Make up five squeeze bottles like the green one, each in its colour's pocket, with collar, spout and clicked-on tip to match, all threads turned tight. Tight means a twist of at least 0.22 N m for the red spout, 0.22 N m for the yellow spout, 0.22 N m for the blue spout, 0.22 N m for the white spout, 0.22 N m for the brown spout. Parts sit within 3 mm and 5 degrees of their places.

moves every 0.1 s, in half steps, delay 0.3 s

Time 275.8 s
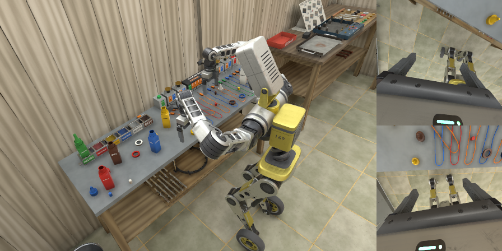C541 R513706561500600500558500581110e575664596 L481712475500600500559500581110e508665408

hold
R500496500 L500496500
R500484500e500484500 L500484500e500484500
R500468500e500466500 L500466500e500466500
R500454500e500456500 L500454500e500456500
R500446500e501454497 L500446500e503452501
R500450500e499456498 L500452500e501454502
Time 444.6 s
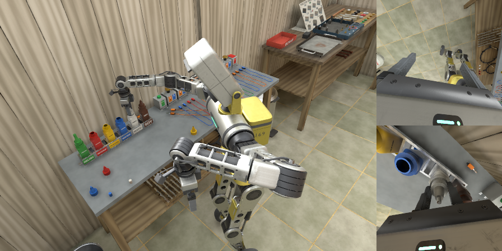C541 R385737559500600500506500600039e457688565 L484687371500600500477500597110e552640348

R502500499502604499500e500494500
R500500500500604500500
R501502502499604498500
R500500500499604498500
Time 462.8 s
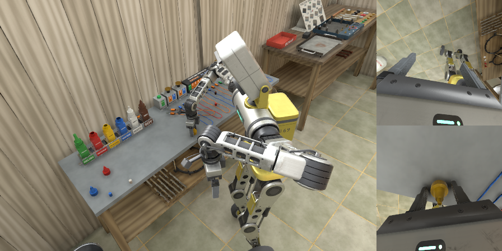C541 R482774543500600500527500596058e525693595 L504687383500600500486500599110e569640353

hold
R500500500500500500492
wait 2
R498486501
R497468504
R496444514
R494426526
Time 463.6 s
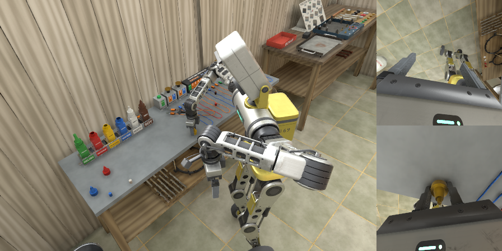C541 R482773543501600500527500596039e525692595 L504687383500600500486500599110e569640353

R487416539
R484416545
R482418554
R482422558
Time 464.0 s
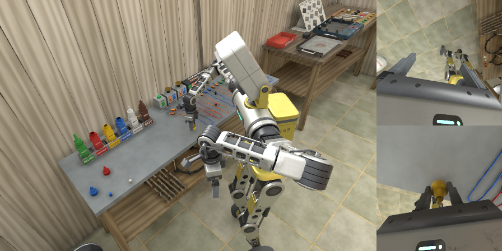C541 R481762546500600500527500596039e529688597 L504687383500600500486500599110e569640353

R481424561
R478426560
R476430561
R478436560
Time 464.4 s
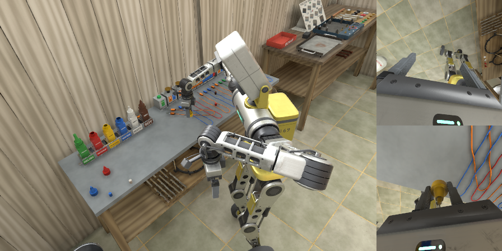C541 R477745557500600500527500596039e536680599 L504687383500600500486500599110e569640353

R483448553
R486464542
R489484529
R494500517
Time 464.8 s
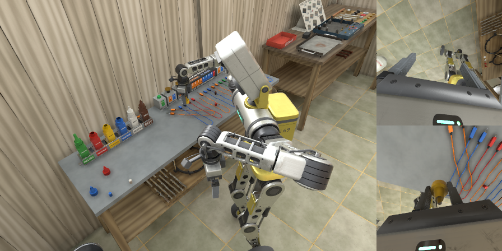C541 R473729570500600500527500596039e539678599 L504687383500600500486500599110e569640353

R498506508
hold
hold
hold
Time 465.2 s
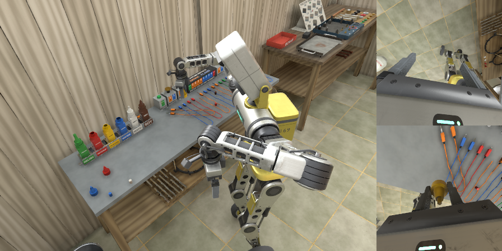C541 R470725577500600500526500596039e539678599 L504687383500600500486500599110e569640353

hold
B501500501
B507500508
B519500520
R496500497 B533501534
B544502547
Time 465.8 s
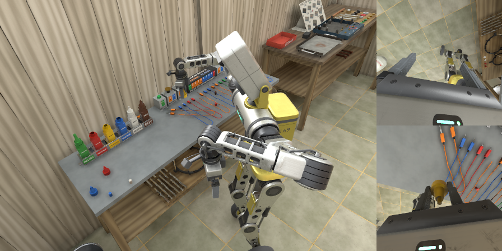C541 R470725577500600500526500596039e539678599 L504687383500600500486500599110e569640353

R494500497 L496502497 B553503557
B559503563
R499500498 L501500497 B563504566
B562504567
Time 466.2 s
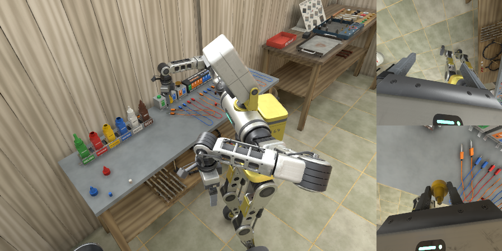C541 R438725559500600500513500599039e503678590 L499687371500600500473500596110e568640351

B559504564
B552503557
B543502547
B532501535
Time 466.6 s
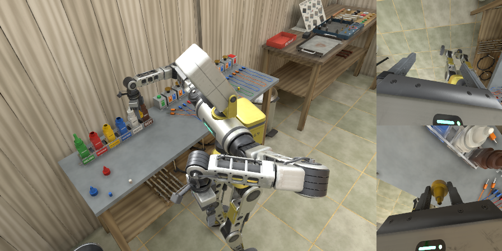C541 R402725529501600500495500600039e466678574 L494687355500600500456500590110e566641348

L502500504 B519500521
hold
R504498507 L502498504
hold
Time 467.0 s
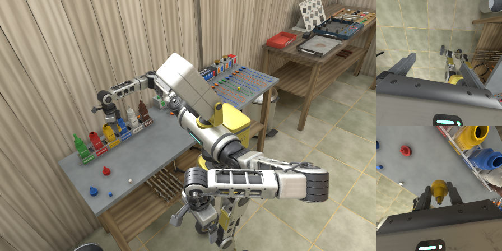C541 R378725503501600501482500598039e430678552 L493688342500600500445500583110e565641344

R500500500
R498502496
hold
hold
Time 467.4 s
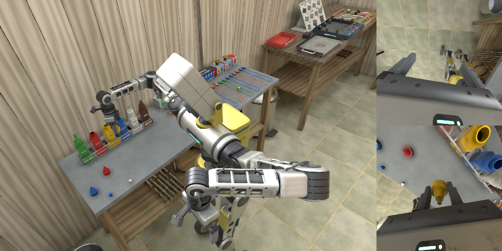C541 R379725504500600500482500598039e431678553 L494687343500600500445500583110e565640345

R496486505
R490474510500496500500
R478472521500474500500
R467478532500450500500
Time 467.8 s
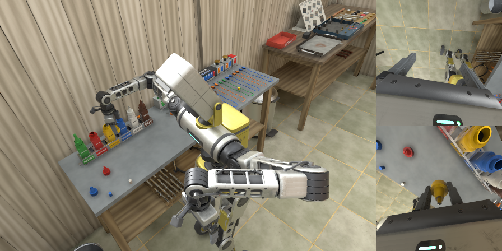C541 R378724504500600500482500598039e431678553 L493687343500600500445500583110e565640345

R465486535500436500500
R465494535500430500500
R468500533500428500500
R470502533500428500500
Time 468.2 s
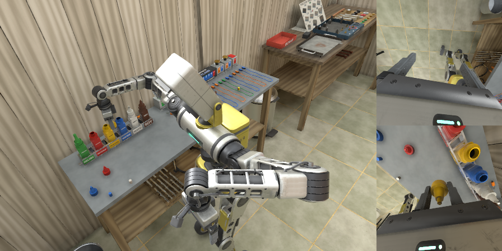C541 R372719510500600500453500588039e429679552 L493687343500600500445500583110e565640345

R469502531500428500500
R469504531500428500500
R469506531501430502500
R469508531501430502500
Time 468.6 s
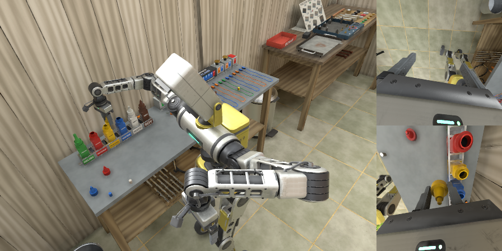C541 R365719517501600500414501552039e427680550 L493687343500600500445500583110e565640345

R467510532500430500500
R467514532500432500500
R472516529500442500500
R479518523500456500500
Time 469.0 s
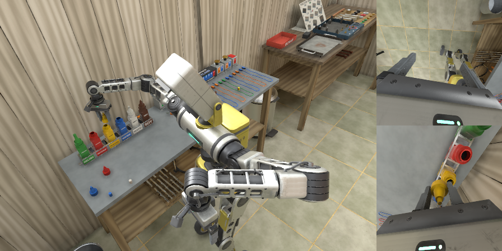C541 R359721523500600500400500509039e426681549 L493687343500600500445500583110e565640345

R485518515501474502500
R491518509
R497510504500498500500
hold
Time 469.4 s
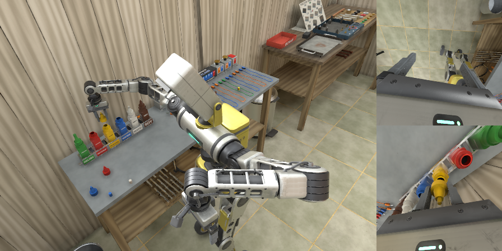C541 R354724529500600500404500471039e423683546 L493687343500600500445500583110e565640345

hold
hold
hold
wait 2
R503500501
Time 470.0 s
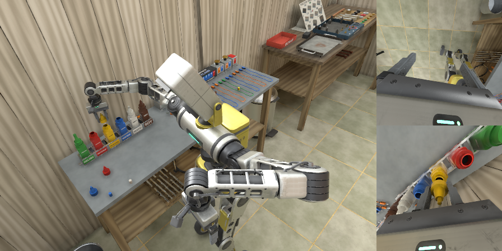C541 R353726529500600500405500469039e422683546 L493687343500600500445500583110e565640345

hold
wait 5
R499516498
R498532496
R497542499
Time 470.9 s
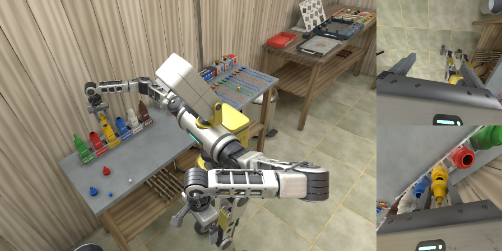C541 R354726529500600500405500469039e423683547 L493687343500600500445500583110e565640345

R498540501
R500532500
R500520500498506501490
R500510500499534503500
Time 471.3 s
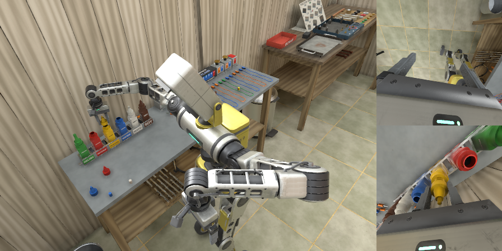C541 R353733529500600500405500469039e423684547 L493687343500600500445500583110e565640345

R500504500500566500500
R500504500502588499500
R498504501499598498500
R498504501500602500500
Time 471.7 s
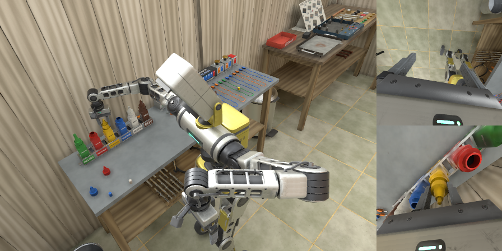C541 R353736529499600499402499479039e424684547 L493687343500600500445500583110e565640345

R498504501500604500500
R498504501500606500500
R498502501500606500500
R498502501500604500500
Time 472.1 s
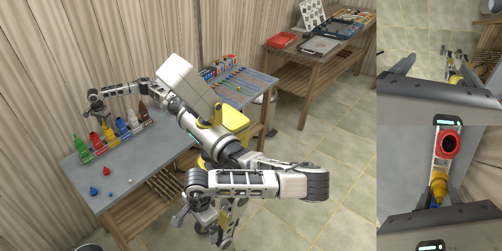C541 R353736529500600500411500545039e423684547 L493687343500600500445500583110e565640345

R498502501500604500500
R499502503500604500500
R499502503500604500500
R501502502500602500500
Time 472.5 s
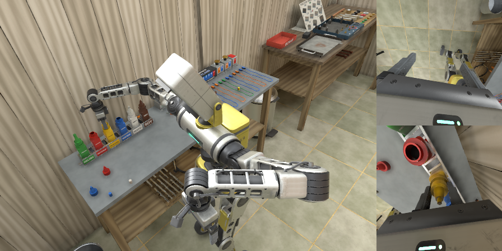C541 R353737529500600500468500595039e423684547 L493687343500600500445500583110e565640345

R500502500501602502500
R500500500501604502500
R499500503500604500500
R499500503500602500500
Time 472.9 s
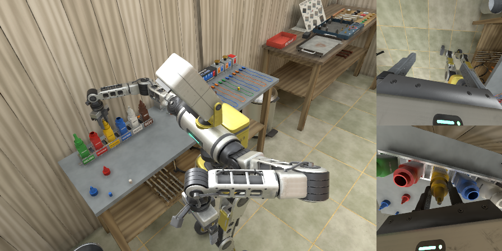C541 R353737529500600500542500591039e423684547 L493687343500600500445500583110e565640345

R500500500501602502500
R500500500501604502500
R500500500501604502500
R500500500501604502500
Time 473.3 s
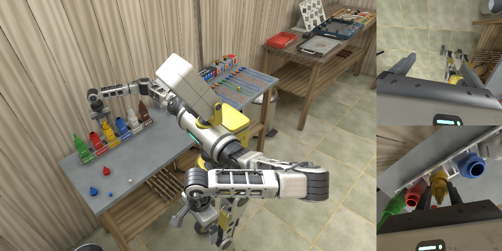C541 R353737529501600499593500536039e423684547 L493687343500600500445500583110e565640345

R500500500501602502500
R498500501501592502500
R498498501500578500500
R498498501500548500500
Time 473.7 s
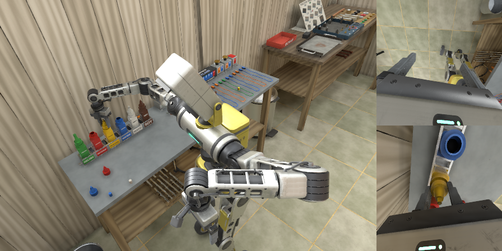C541 R353737529500600499588500453039e424684547 L493687343500600500445500583110e565640345

R500500500503520501511
hold
R501500502501494502500
R500500500500464500500
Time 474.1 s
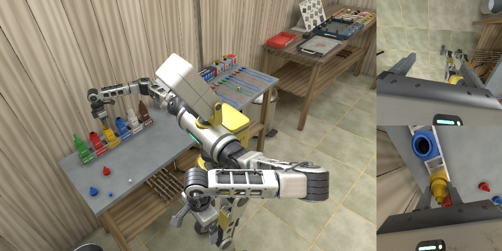C541 R353737529500600499558499419039e423684547 L493687343500600500445500583110e565640345

R497500499500434500500
R497500499500412500500
R499500498500402500500
R502500499500398500500
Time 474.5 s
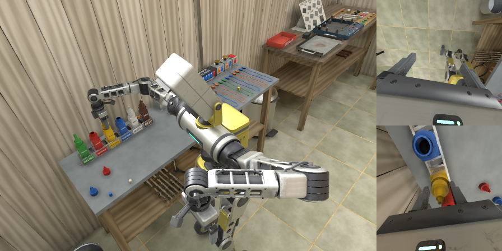C541 R354737529500600500565500424050e424684547 L493687343500600500445500583110e565640345

R500500500499398498500
R500500500499398498500
R500500500500396500500
R500500500500396500500
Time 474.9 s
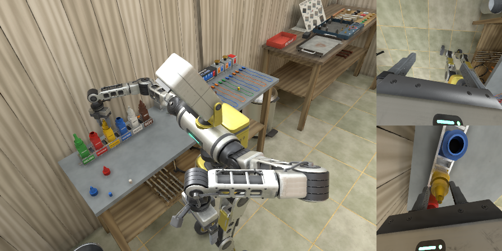C541 R353737529500600500600500493050e423684547 L493687343500600500445500583110e565640345

R500500500500398500500e499494503
R500502500500398500500
R500500500500398500500
R500500500500398500500
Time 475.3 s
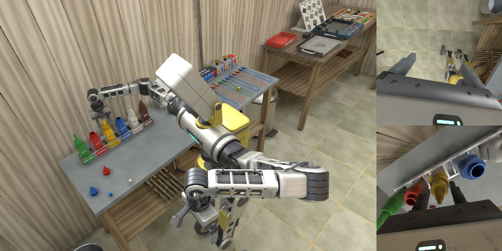C541 R353737529500600500583500556050e423685547 L493687343500600500445500583110e565640345

R500500500500396500500
R500500500500396500500
R500500500500398500500
R500500500500398500500
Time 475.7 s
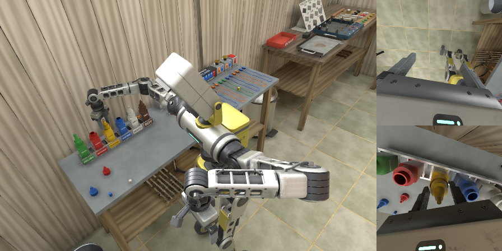C541 R353737529500600500512500599050e423684547 L493687343500600500445500583110e565640344

R500500500500398500500
R500500500500396500500
R500500500500396500500
R500500500500398500500
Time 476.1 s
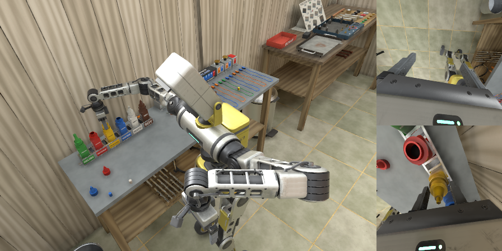C541 R353737529500600500448500585050e423684547 L493687343500600500445500583110e565640344

R500500500500400500500
R500500500500408500500
R500500500500422500481
R500500500500452500500
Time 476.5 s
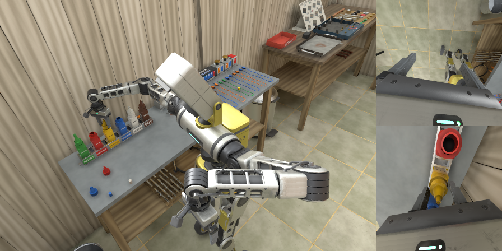C541 R353737529500600499401500517050e423684547 L493687343500600500445500583110e565640344

R500500500500480500500
R500500500500494500500
hold
hold
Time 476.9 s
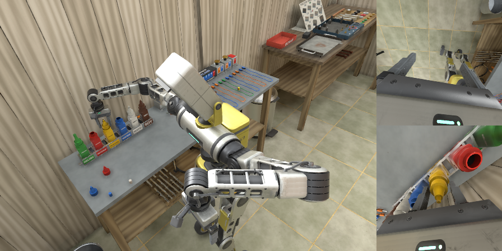C541 R353737529500600499404500471050e423684547 L493687343500600500445500583110e565640344

hold
hold
hold
R500500500500534500500
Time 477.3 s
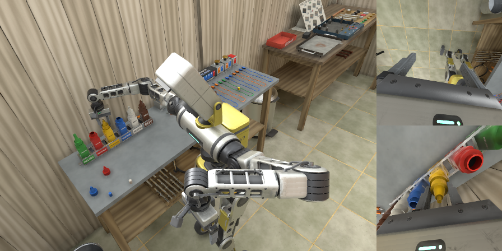C541 R353737529500600499405500469039e423684547 L493687343500600500445500583110e565640344

R500500500500570500500
R500500500500590500500
R500500500500598500500
R500500500500602500500
R500500500500604500500
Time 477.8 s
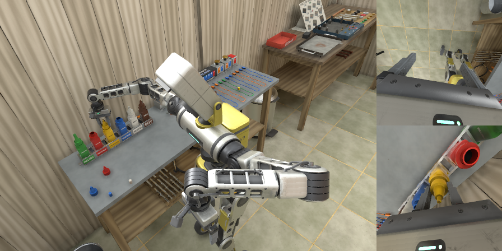C541 R353737529500600499400500493039e423684547 L493687343500600500445500583110e565640344

R500500500500604500500
R500500500500602500500
R499500498500602500500
R497500499500604500500
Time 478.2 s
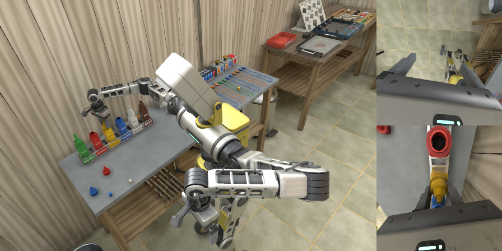C541 R353737529500600500428500570039e423684547 L493687343500600500445500583110e565640344

R498500501500604500500
R500500500501604502500
R500500500501604502500
R498500501501602502500
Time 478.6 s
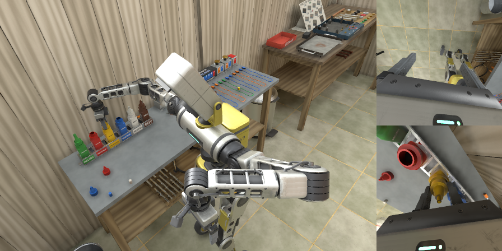C541 R353737529500600500487500599039e423685547 L493687343500600500445500583110e565640344

R498500501500602500500
R498500501501604502500
R498500501501604502500
R498500501501604502500
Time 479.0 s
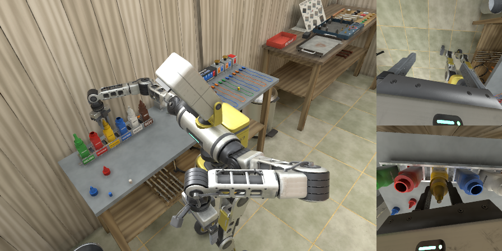C541 R353737529500600499566500575039e423685547 L493687343500600500445500583110e565640344

R498500501501604502500
R500500500501602502500
R501500502501602502500
R498500501500602500500
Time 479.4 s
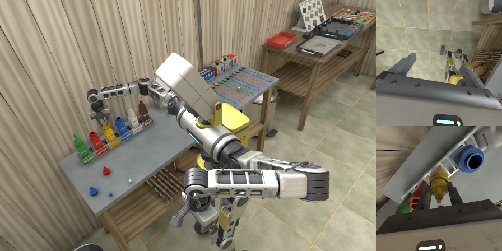C541 R353737529500600499600500508039e423685547 L493687343500600500445500583110e565640344

R498500501500594500500
R500500500503578501500
R500500500503548501500
R498500501500520500511
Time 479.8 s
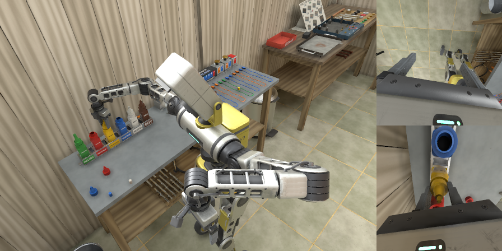C541 R353737529500600499583499445039e423685547 L493687343500600500445500583110e565640344

hold
R500500500501494502500
R502500499501464502500
R501500502500434500500
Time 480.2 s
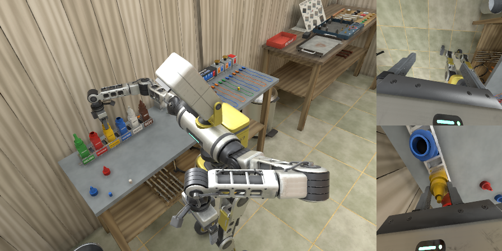C541 R353737529500600499557499418041e423685547 L493687343500600500445500583110e565640344

R500500500502412499500
R500500500500402500500
R500500500500398500500
R500500500500398500500
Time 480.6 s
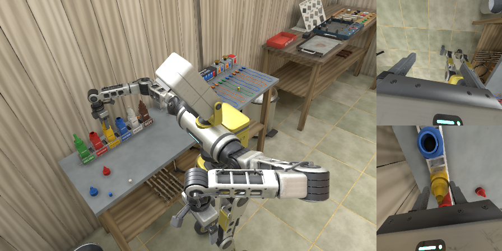C541 R353737529499600499575500434050e424684547 L493687343500600500445500583110e565640344

R499502498500396500500
R500502500500396500500
R500500500500398500500
R500498500500398500500
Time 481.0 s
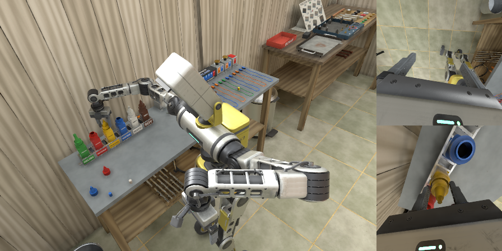C541 R353737529500600500599501512050e423685547 L493687343500600500445500583110e565640344

R500500500500398500500
R500500500500398500500
R500500500500396500500
R500500500502396499500
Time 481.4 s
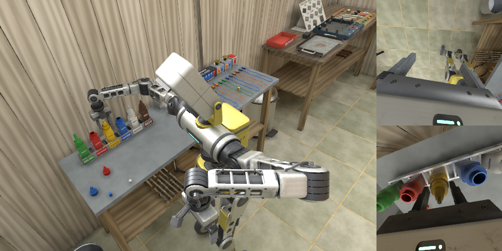C541 R353737529499600499571501571050e423685547 L493687343500600500445500583110e565640344

R500500500502398499500
R500500500500398500500
R501500502500398500500
R500500500500398500500
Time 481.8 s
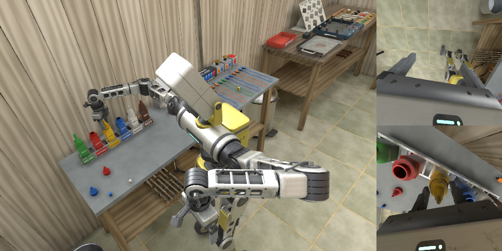C541 R353737529500600500493500600050e423685547 L493687343500600500445500583110e565640344

R500500500500396500500
R500500500500396500500
R500500500500398500500
R500500500500400500500
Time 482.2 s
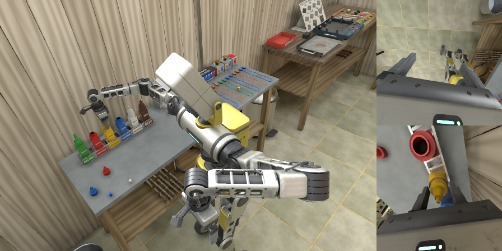C541 R353737529500600500426500567050e423685547 L493687343500600500445500583110e565640344

R500500500500408500500e501494502
R500500500500422500460
R500500500500452500460
R500500500500480500460
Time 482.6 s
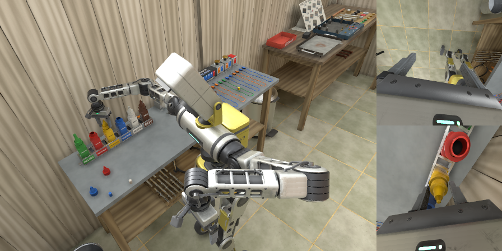C541 R353738529500600500400500499050e423685547 L493687343500600500445500583110e565640344

R500500500500494500490
R500500500500498500490
R500500500500500500490
hold
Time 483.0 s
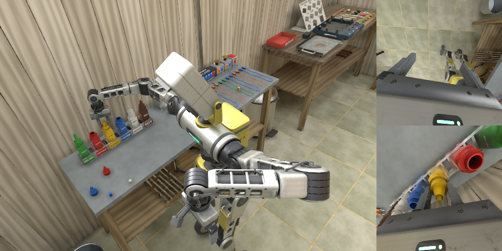C541 R353737529500600500405500470039e423684547 L493687343500600500445500583110e565640344

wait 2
R500500500500536500500
R500500500500572500500
R500502500500592500500
R500502500500602500500
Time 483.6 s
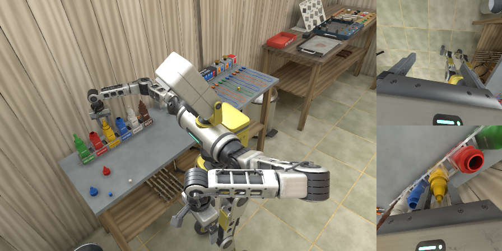C541 R353737529500600500402500478039e423684547 L493687343500600500445500583110e565640344

R500502500500606500500
R500502500500606500500
R500502500500606500500
R497502499500608500500
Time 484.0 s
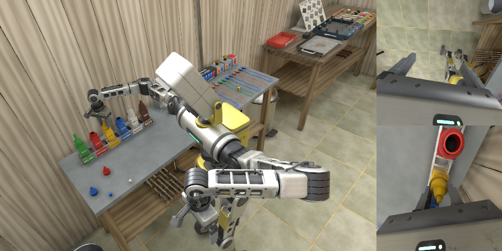C541 R353737529500600500408500540039e423684547 L493687343500600500445500583110e565640344

R497502499500608500500
R498502501500606500500
R498502501501606502500
R498502501501608502500
